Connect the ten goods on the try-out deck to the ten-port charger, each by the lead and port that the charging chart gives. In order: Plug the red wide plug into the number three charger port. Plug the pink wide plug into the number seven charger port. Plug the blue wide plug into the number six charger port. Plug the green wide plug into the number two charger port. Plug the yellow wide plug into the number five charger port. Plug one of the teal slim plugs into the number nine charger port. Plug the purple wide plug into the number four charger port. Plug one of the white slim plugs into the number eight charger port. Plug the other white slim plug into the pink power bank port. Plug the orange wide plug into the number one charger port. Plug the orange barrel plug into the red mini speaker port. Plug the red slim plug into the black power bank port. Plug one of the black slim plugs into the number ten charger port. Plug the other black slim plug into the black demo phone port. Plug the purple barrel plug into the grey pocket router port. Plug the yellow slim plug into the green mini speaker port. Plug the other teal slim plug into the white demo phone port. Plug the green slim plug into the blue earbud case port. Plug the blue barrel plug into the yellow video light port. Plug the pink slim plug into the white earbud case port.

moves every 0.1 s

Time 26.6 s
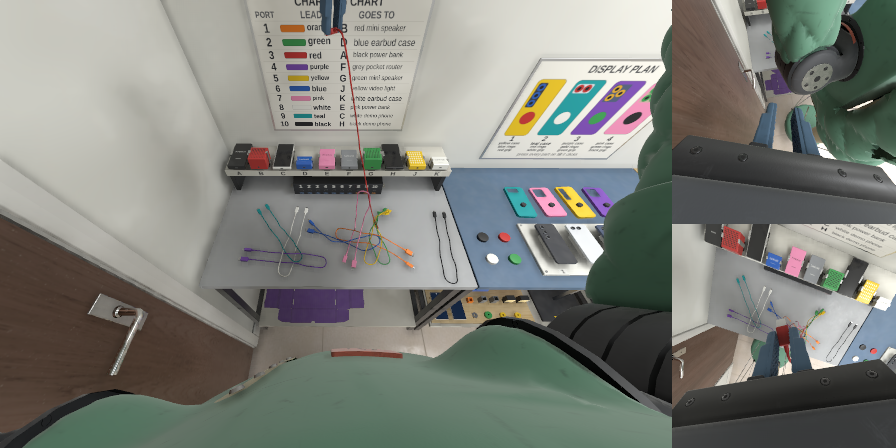C555 R497539395491599513584500554015e621504357 L418520189514573567593513466020e423419259 E491554

hold
hold
hold
hold
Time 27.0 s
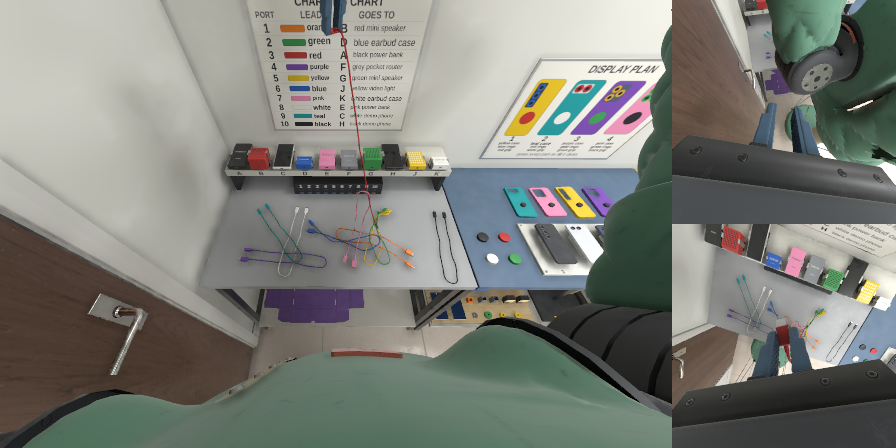C555 R497539395491599513584500554015e621504357 L418520190514573567593513466020e423419259 E491554

hold
hold
hold
hold
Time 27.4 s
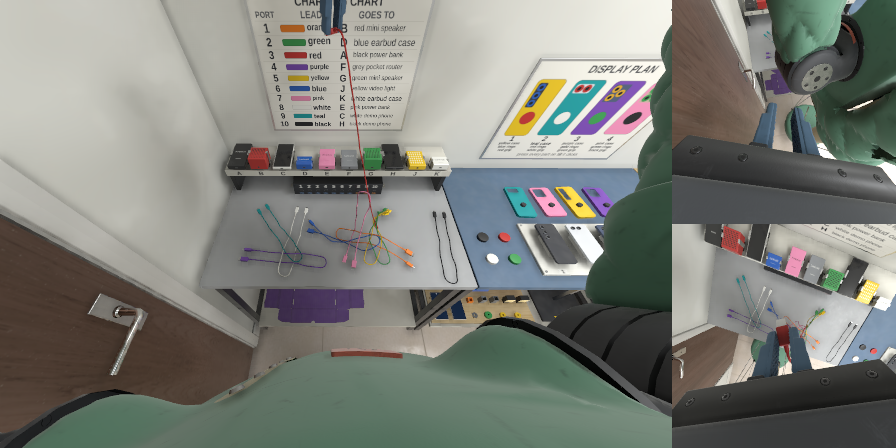C555 R497539395491599513584500554015e621504357 L418520190514573567593513466020e423419259 E491554

hold
hold
hold
hold
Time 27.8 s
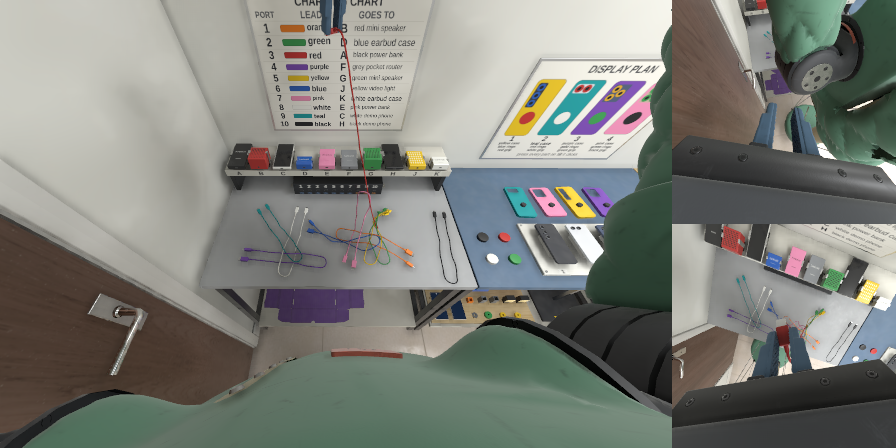C555 R497539395491599513584500554015e621504357 L418520190514573567593513466020e423419259 E491554

hold
hold
hold
hold
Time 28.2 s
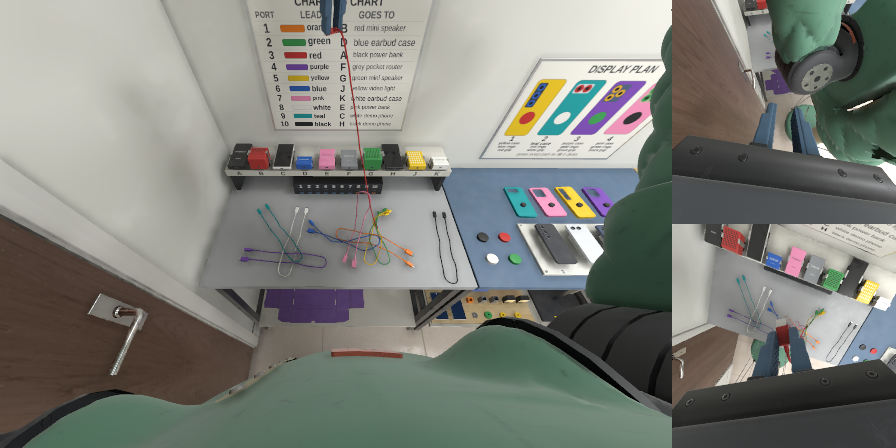C555 R497539395491599513584500554015e621504357 L418520189514573567593513466020e423419259 E491554

hold
hold
hold
hold
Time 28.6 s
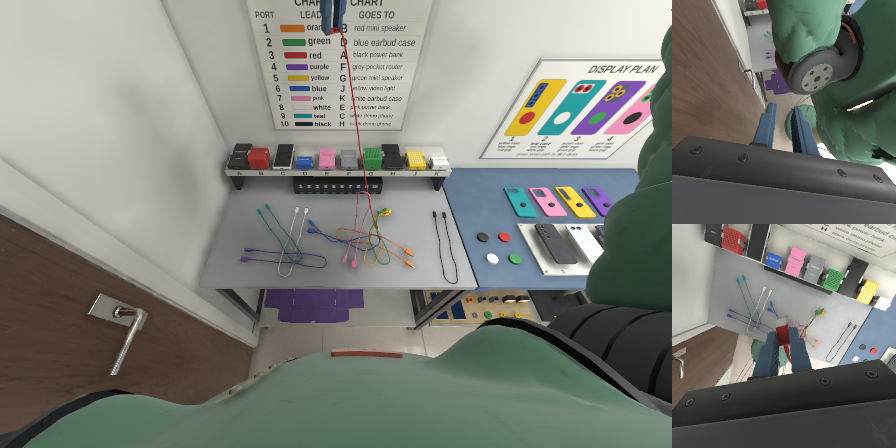C555 R497539395491599513584500554015e621504357 L418520190514573567593513466020e423419259 E491554

hold
R514497495500508500500
R530497491500517500500
R540496488500524500500
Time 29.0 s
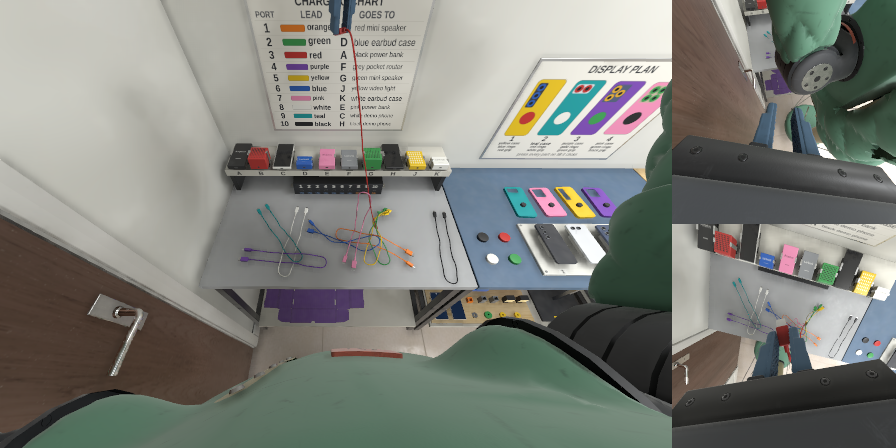C555 R503539393493599514590500543015e627505353 L418520189514573567593513466020e424419259 E491554

R541496488500529500500e527497480
R541496489500534500500e525496480
R539497490500536499500e523496481
R538497490500537499500e521498482
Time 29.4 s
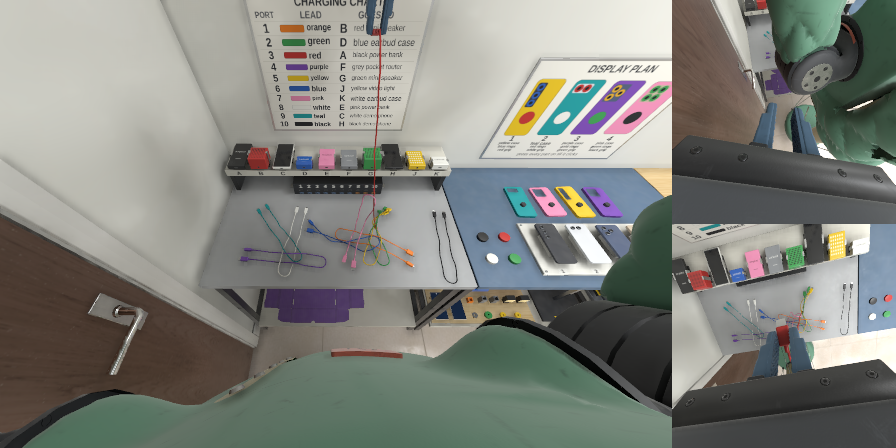C555 R520538390500599516600501497015e638503345 L418520190514573567593513466020e423419259 E491554

R537497490500537499500e520499482
R537496490500537500500e521500481
R539497489500537500500e522501480
R541496488500534500500e521504480
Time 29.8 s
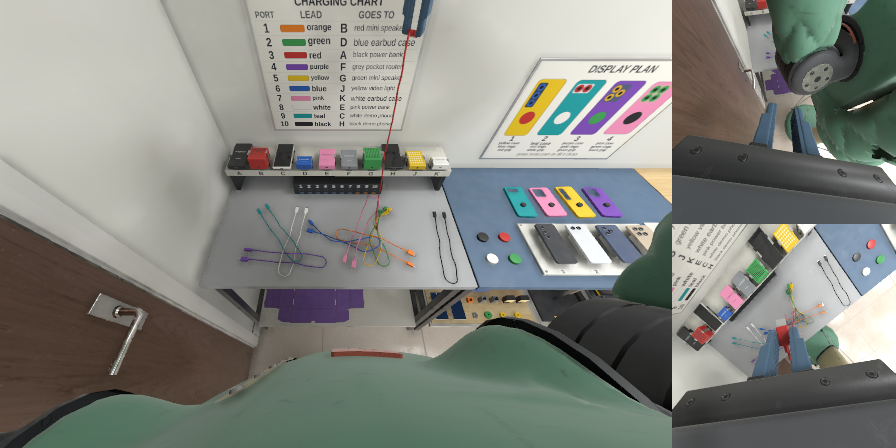C555 R537537386508599514583501445015e649503335 L418520190514573567593513466020e423419259 E491554

R539496488500530499500e521506481
R534496490500523499500e518506483
R526497492500516499500e514506487
R513498495500508500500e507504493
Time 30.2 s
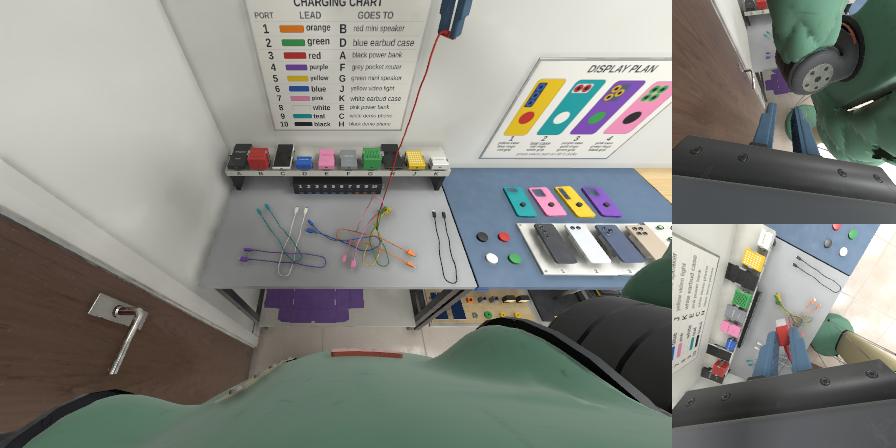C554 R551537383513599510559500420015e657505327 L418520190514573567593513466020e422419260 E491554

R503498498
hold
hold
hold
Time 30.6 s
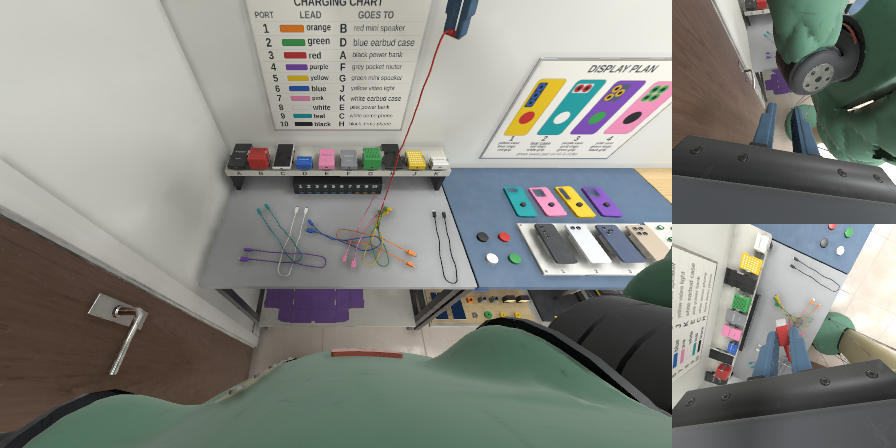C555 R553537383513599510558500418015e658505326 L418520190514573567593513466020e422419260 E491554

hold
R500498497
hold
hold
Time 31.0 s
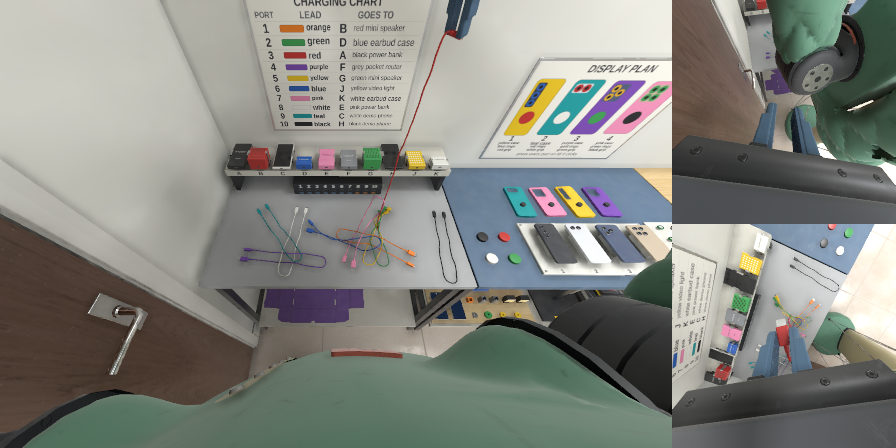C555 R553537382513599510558501418015e658505326 L418520190514573567593513466020e422419260 E491554

hold
hold
hold
R499488498
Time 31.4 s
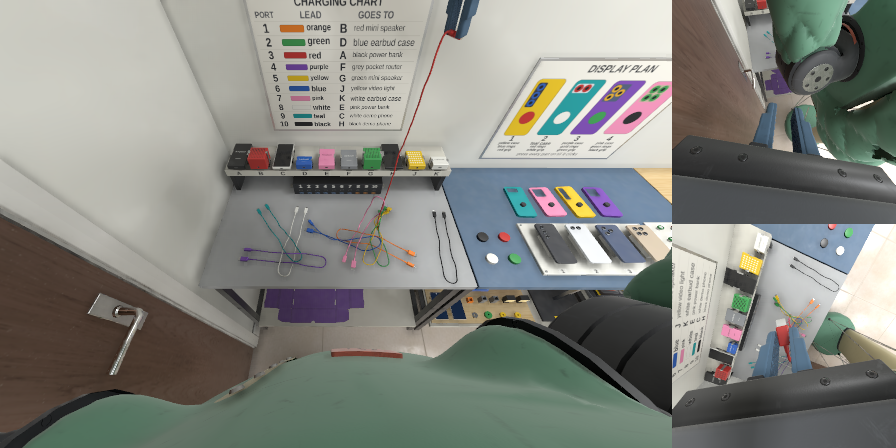C555 R553536382513599510558500418015e658505326 L418520190514573567593513466020e422419260 E491554

R499477498
R498472498
R499473498
R499475498
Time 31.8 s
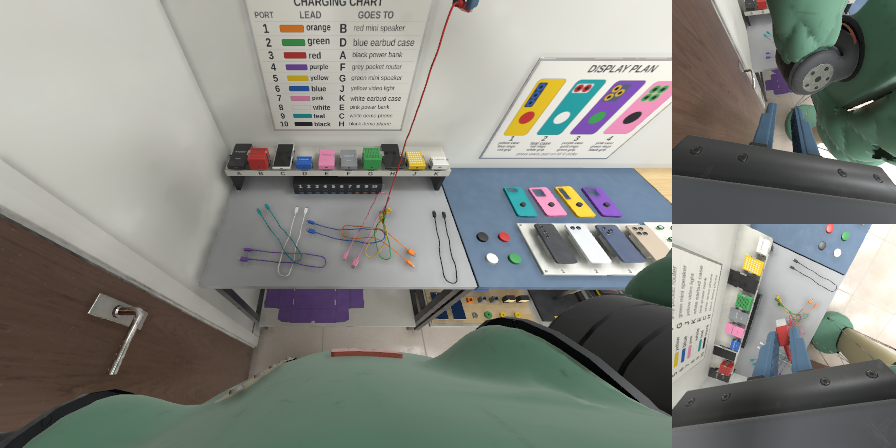C555 R553526382513599510558501418015e656502326 L418520190514573567593513466020e422419260 E491554

R499478498
R499486499
hold
hold
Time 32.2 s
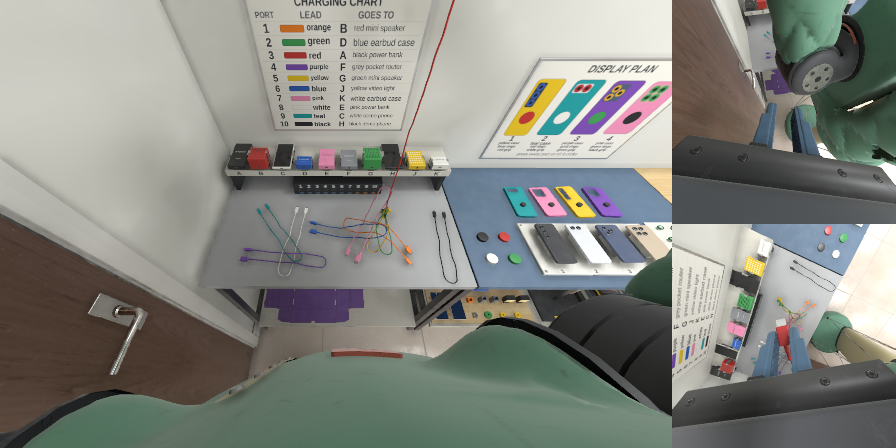C555 R553521382513599510558501418015e656500326 L418520190514573567593513466020e423419260 E491554

hold
hold
hold
R497498498
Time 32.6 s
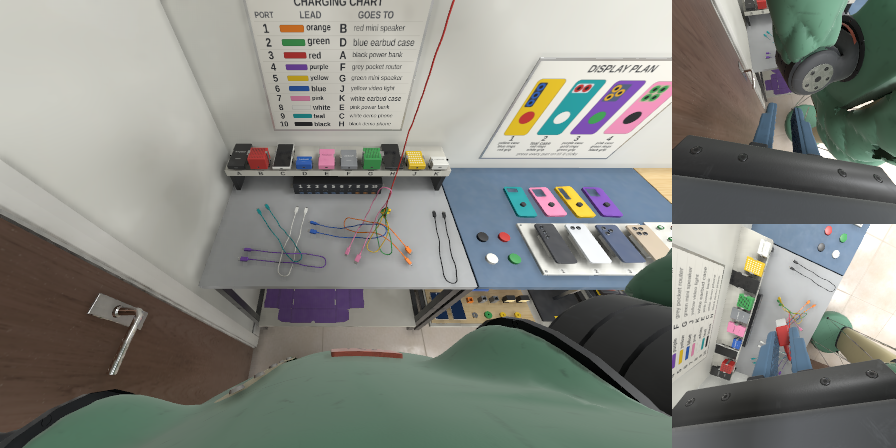C555 R553521382513599510558501418015e655500326 L418520190514573567593513466020e422419260 E491554

hold
hold
hold
hold
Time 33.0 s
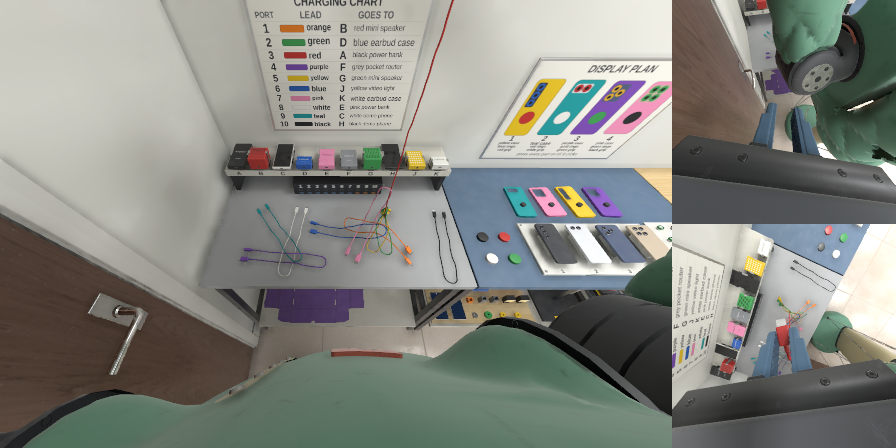C555 R553521382513599510558501418015e655500326 L418520190514573567593513466020e423419260 E491554

hold
hold
hold
hold
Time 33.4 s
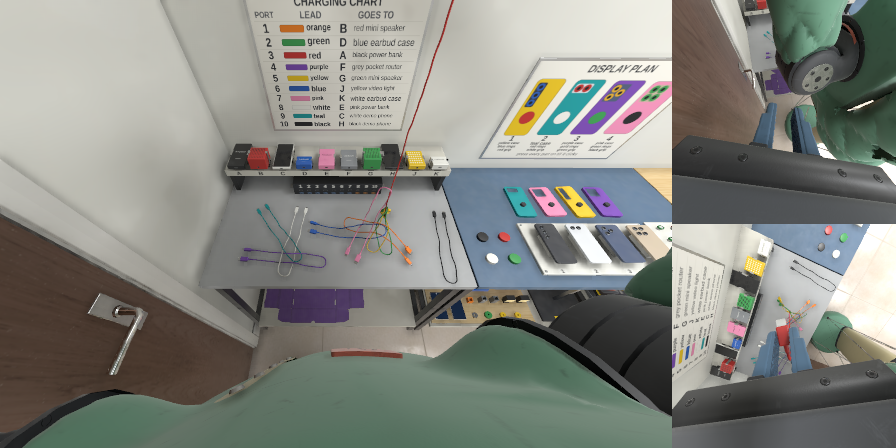C555 R553521382513599510558501418015e655500326 L418520190514573567593513466020e422419260 E491554

hold
hold
hold
hold
